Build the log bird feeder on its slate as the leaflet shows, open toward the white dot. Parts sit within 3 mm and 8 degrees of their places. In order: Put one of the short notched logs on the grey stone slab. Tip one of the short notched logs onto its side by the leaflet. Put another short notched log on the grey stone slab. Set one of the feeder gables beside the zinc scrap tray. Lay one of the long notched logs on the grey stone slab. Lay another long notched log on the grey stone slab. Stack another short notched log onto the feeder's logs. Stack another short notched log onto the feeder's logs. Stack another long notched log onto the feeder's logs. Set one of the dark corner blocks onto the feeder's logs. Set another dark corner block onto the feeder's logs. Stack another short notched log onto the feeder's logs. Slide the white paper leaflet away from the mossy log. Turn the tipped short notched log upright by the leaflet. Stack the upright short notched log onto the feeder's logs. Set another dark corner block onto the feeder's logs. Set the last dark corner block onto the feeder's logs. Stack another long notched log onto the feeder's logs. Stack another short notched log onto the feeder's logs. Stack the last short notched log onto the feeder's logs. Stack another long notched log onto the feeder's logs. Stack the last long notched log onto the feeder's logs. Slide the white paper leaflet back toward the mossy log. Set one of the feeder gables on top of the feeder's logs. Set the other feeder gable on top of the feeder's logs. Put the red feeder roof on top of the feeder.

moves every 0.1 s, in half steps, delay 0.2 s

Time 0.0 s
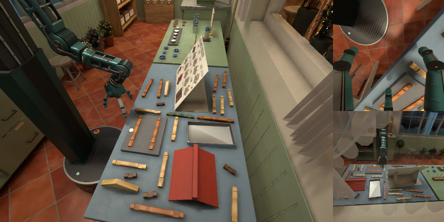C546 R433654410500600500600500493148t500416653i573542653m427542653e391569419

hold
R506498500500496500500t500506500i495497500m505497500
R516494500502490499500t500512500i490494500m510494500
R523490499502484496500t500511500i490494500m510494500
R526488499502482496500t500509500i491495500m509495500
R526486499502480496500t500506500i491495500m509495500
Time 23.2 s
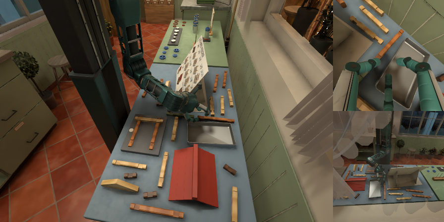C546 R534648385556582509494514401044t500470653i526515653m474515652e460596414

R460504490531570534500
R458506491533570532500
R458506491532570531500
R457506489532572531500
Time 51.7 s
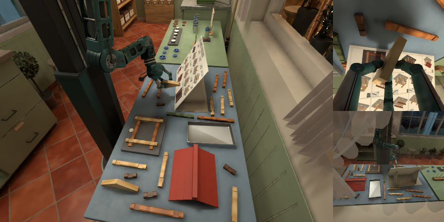C546 R495640440552584516537461584021t500478653i514508651m485509651e437574391

R498492476518580509500t500507497i499496499m500496499
R496494474516580510500i499496499m500496499
R495494475516582510500i499496499m500496499
R498496476515582508500i498496499m501496499
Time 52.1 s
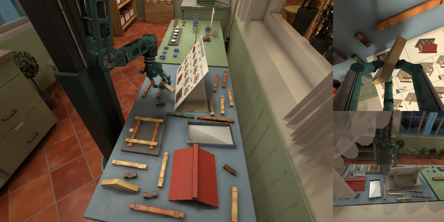C546 R494638434550586496579456544021t500478653i515508651m485509651e436575395

R498496476515580508500i498496499m501496499
R498496473512580508500i498496499m501496499
R498496473509582508500i499496499m500496499
R499498472509582508500i499496499m500496499
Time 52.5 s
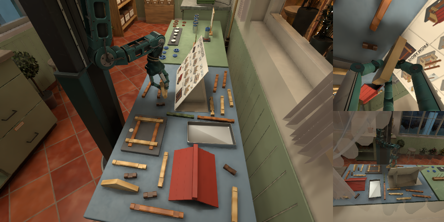C546 R493637428537591480591460487021t500478653i514508652m485509651e434575400

R499498472508582506500i499496499m500496499
R500498469507582505500i498496499m500496500
R500500469505582506500i498496499m500496500
R501500467505582506500i498496498m501496499
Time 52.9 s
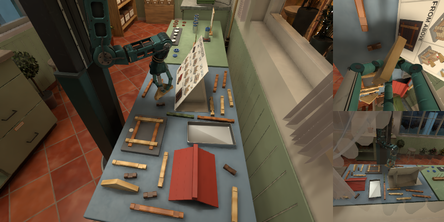C546 R493637422516594469568467435021t500478653i514508652m485509651e434576404

R500500466502582506500i499496499m501496499
R501502465501582504500i499496499m501496499
R505504462500582503500i499496499m500496499
R505504459500582503500i498496499m500496499
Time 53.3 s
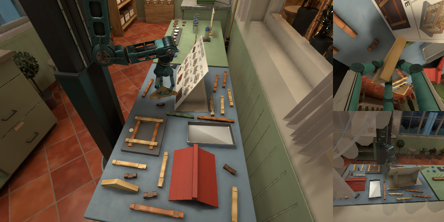C546 R492637415492595470520472406021t500478653i514508652m485509652e434576408

R505506456497582503500i498496499m500496499
R507508452496582501500i498496498m500496499
R508510451496582498500i498496498m500496499
R508512448496580495500i499496498m500496499
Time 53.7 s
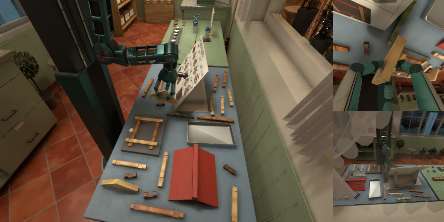C546 R492639407474594480463471412021t500478653i514508652m485509651e436576412

R510514444495580491500i499496499m500496499
R513516439494580487500i499496499m500496499
R514522436493580480500i499496499m500496499
R518528432492576472500i498496499m500496499
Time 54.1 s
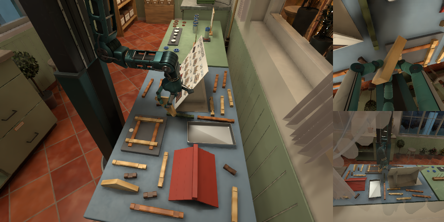C546 R495641396470595496418472449021t500478652i514508652m485509651e437576415

R523534431490570467500i498496499m500496499
R527540433489558465500i498496499m500496500
R528544440488542468500i498496498m500496499
R523538456492524478500i498496498m501496499
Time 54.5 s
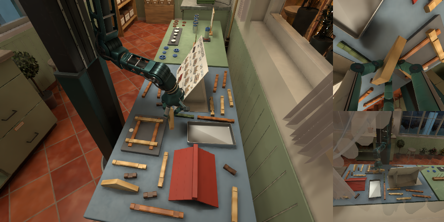C546 R500648381490599503401490501021t500478652i514508652m484509651e437576420

R516528476494510490500i499496498m501496499
R509514489496502495500i499496499m500496499
R503504497i499496499m500496499
R500500500i499496499m500496499
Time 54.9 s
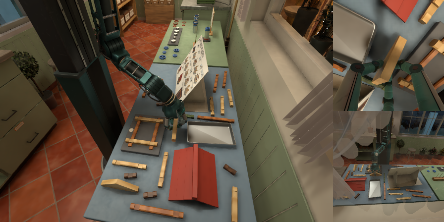C546 R504655373503600500402503518021t500478652i514508651m485509651e439576419

Ri498496499m500496499
Ri498496499m500496499
Ri498496499m500496499
Ri498496499m500496500
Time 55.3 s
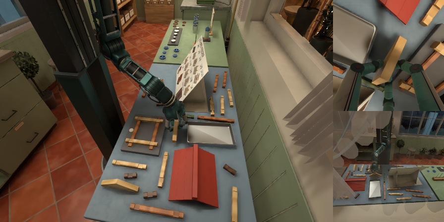C546 R504655373504600499402504517021t500478652i514508652m485509651e439576419

Ri498496499m500496500
Ri498496498m501496499
Ri498496499m501496499
R500502500i499496499m501496499
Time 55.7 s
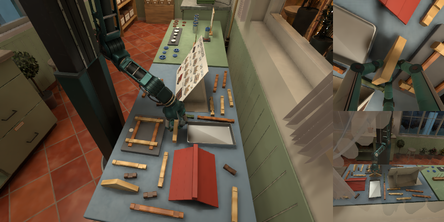C546 R505655373504600499402504517021t500478652i514508652m484509652e439576419

R500512500500502503500i499496498m500496499
R498520501500504503500i498496498m500496499
R500520503i498496498m500496499
R500516500i499496499m500496499
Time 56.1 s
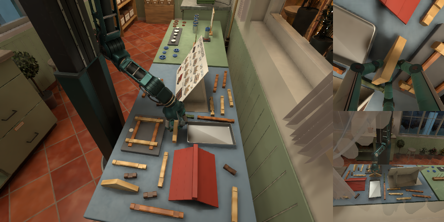C546 R504657373503600499402503518021t500478652i514508652m485509651e440576418

R500510500i499496499m500496499
R500508500i499496499m500496499
Ri499496499m500496499
R500502500i498496499m500496499
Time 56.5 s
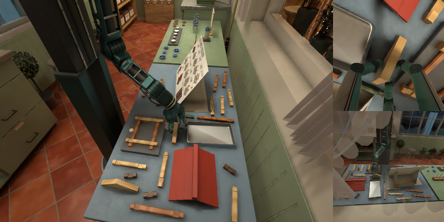C546 R504660373503600499402503519021t500478652i514508652m485509651e440576418

Ri498496499m500496500
Ri498496499m500496500
Ri498496498m500496499
Ri498496498m501496499
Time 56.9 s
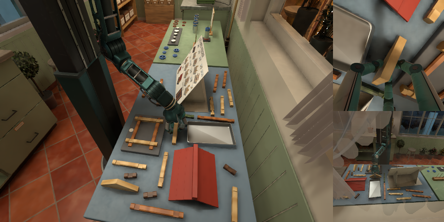C546 R504660374503600499402503519021t500478652i514508652m484509651e440576417

Rt500505498i499497499m500497499
Rt500502499i500499500m500499500
Rt500499500i501500500m499500500
Rt500499500i501501500m499501500
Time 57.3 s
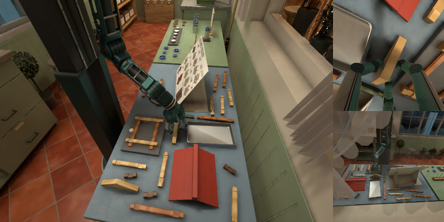C546 R504660373503600499402503519022t500477653i515509652m484509651e440576417

Rt500499500i502501500m498501500
Rt500499499i502501500m497501500
Ri502501500
Rt500499500
R500498500t500497500i504502500m497502500
R500484500t500493500i509505500m493504500
R500466500t500496500m493504501
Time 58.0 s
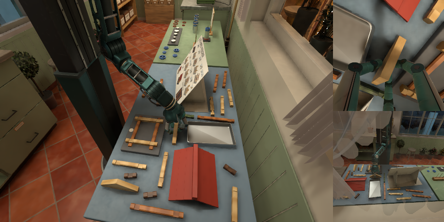C546 R504660373503600499402503519029t500474652i518510652m481511651e440576418

R500444500501500502500t500498500
R498432504503498503500
R495438515508490509500
R490452532517476517500
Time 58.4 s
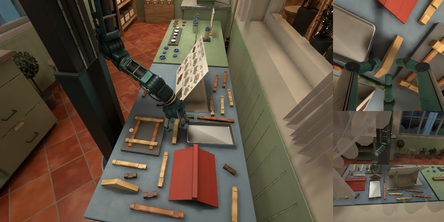C546 R504650374502600500402502518043t500470652i526515652m475515652e438576420

R484466553521456522500
R480474572522438520500
R476484580519426516500
R475492579513420510500
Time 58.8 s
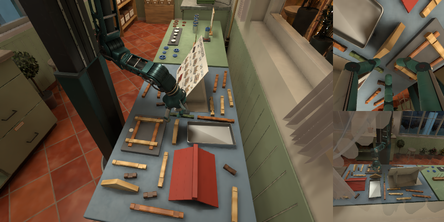C546 R500642384487599510401488489043t500470652i526515652m474515652e439576418

R475498576511418504500
R477502572510420502500
R480508567508420501500
R482510562507420499500
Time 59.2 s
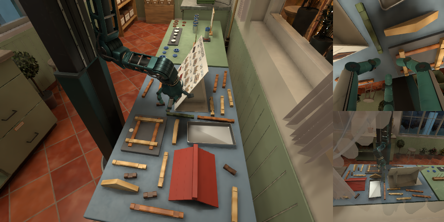C546 R495640400477597506425486436043t500470652i526515652m474515652e437576416

R482512562508418501500
R481512561507418502500
R481514561505420503500
R478516561505420506500
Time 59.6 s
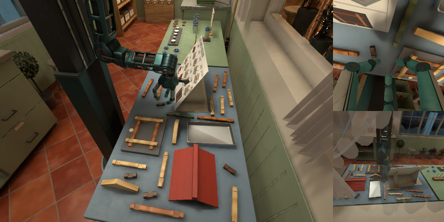C546 R491642413476597496473489404043t500470652i526515652m474515652e437576413

R477516562506420508500
R477516562506420508500
R472516566506420508500
R469518571506418508500
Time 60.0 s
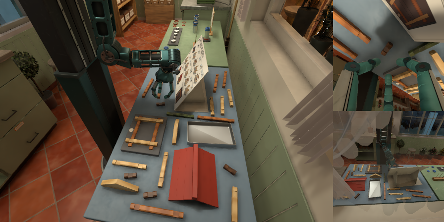C546 R486645425477596484531492405043t500470652i526515652m474515652e440577409

R464518578510420505500
R458518586517422501500
R450518595525426495500
R448518599532434491500
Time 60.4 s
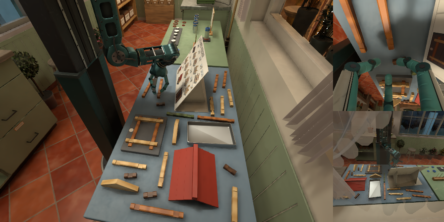C546 R479649440486597478578498438043t500470652i526515652m474515652e446577408

R451516591533452490500
R458516577529470491500
R471514556520484493500
R484510537512494498500
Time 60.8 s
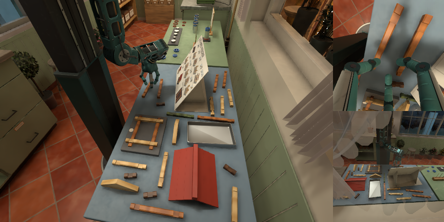C546 R469652459499600495596500471043t500470652i526515652m474515652e447577407

R493506519
R498502507503500500500
hold
hold
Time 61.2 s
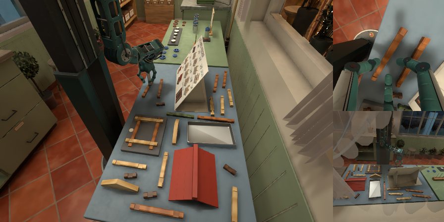C546 R467654465500600500596500473043t500470652i526515652m474515652e448577408

hold
hold
hold
R497518500m501500500
R496536498501500502500t500504499i496497499m505497499
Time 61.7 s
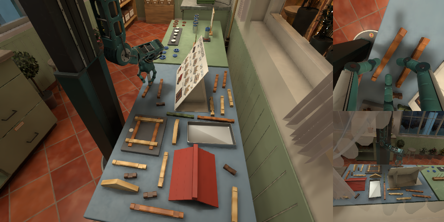C546 R467654465500600500596500473043t500470652i526515652m474515652e448577408

R497542500t500502500i499499500m502499500
R500536500t500501500i498499500m502499500
R500526500t500503499i496498499m504498498
R500516500t500504501i497498501m503498501
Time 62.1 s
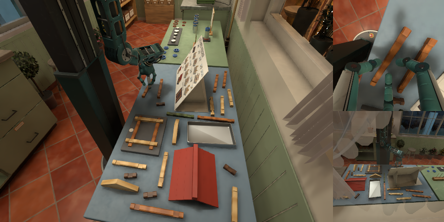C546 R466661464499600500596501473038t500472652i524514652m477513652e449577410

R500508500t500503501m503498501
Rt500503501i497499501m502499501
Rt500505500i496498500m504497500
Rt500506500i495497500m505497500
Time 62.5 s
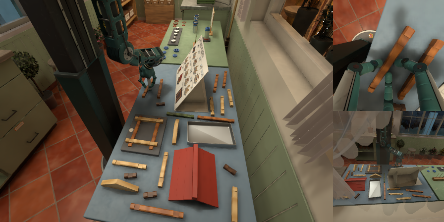C546 R466664464499600501596501473032t500475653i521512653m480512653e450577411

Rt500503500i495497500
Rt500500499i495497500m501500500
Ri494497499m500500499
Ri496498499
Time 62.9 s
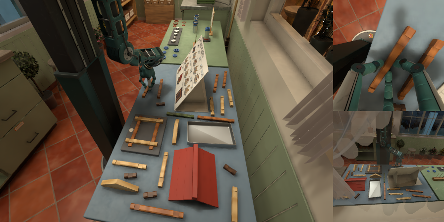C546 R467664464499600501596501473025t500478653i517510653m483510653e450577411

R500496500t500507498i496498498m506496498
R500482500t500509497i496497497m508496497
R502464499t500508498
R511456491502500496500t500507498m504497498
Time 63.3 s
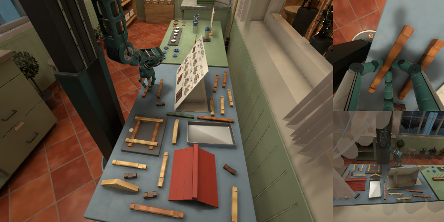C546 R466663464499600501596501473021t500478653i514508653m484509652e449577410

R525456476502500490500m503498499
R545466451501498483500i497497499m503498499
R564474430499498477500i498497499m503497499
R572482412495498475500i498497499m503497498
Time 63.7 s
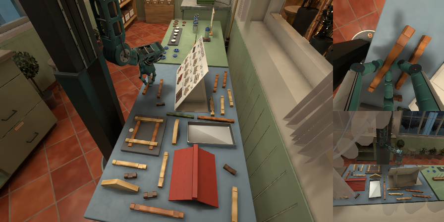C546 R470654461504600502596497474020t500477653i514508652m486508652e445577405

R576488401492498478500i498497498m502497498
R571492392489498481500i498496498m502497498
R564492387487498485500i498496499m502497499
R555492382489498491500i499496499m502496499
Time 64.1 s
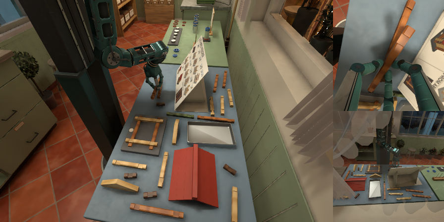C546 R486651442519598500595481475020t500477653i514508652m486508652e437576403

R547492379492498494500i499496499m502496499
R532494373493498495500i499496499m502496499
R516496371496498495500i499496499m502496499
R492496370500496497500i499496499m502496499
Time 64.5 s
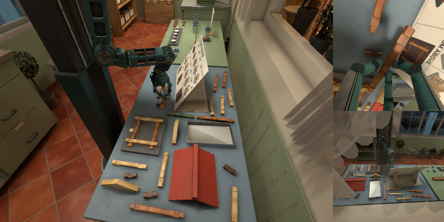C546 R497649417525597495594474478020t500478653i514508652m486508652e434576409

R469498374502496499500i499496499m501496499
R440500389500496503500i499496499m501496498
R417500405499496508500i499496499m501496498
R401496427499498517500i499496499m501496499
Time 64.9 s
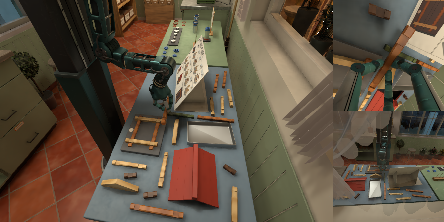C546 R494648391527596498594473480020t500478653i514508652m486508652e436576417

R395494445497498521500t500508497i499496499m501496499
R408490460498498520500i499496499m501496499
R429486471497500515500i499496499m502496499
R456488482498500510500i499496499m502496499
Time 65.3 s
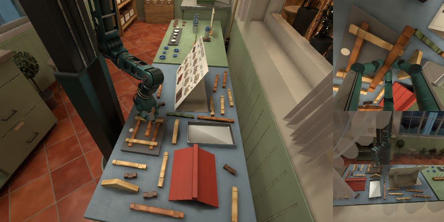C546 R473647377517599499597483482020t500478653i514508652m486508652e438575423

R478492490i499496499m501496499
R492496494i499496499m501496499
Ri499496499m501496499
R500500500i499496499m501496499
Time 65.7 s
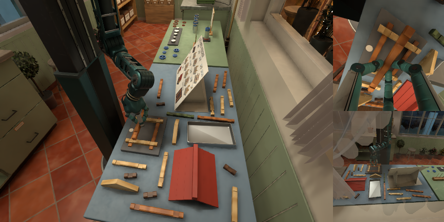C546 R465645373512599498598488482020t500478653i514508652m486508652e439575425

Ri499496499m501496499
Ri499496499m501496499 B501500500
Ri499496499m501496499 B510500500
Ri499496499m501496499 B525500500
Ri499496499m501496499 B538500501
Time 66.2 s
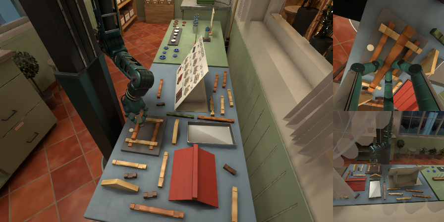C546 R465645373511599498598489482020t500478653i514508652m486508652e440575425

Ri499496499m501496499 B542500501
Ri499496499m501496499 B536500501
Ri499496499m501496499 B522500500
Ri499496499m501496499
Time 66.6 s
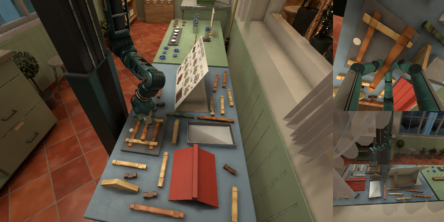C546 R480645370511599498598489482020t500478653i514508652m486508652e456575422

Ri499496499m501496499
Ri499496499m501496499
Ri499496499m501496499
Ri499496499m501496499
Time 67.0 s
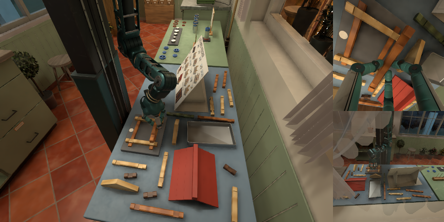C546 R483644370511599498598489482020t500478653i514508652m486508652e457575422

Ri499496499m501496499
Ri499496499m501496499
Ri499496499m501496499
Ri499496499m501496499
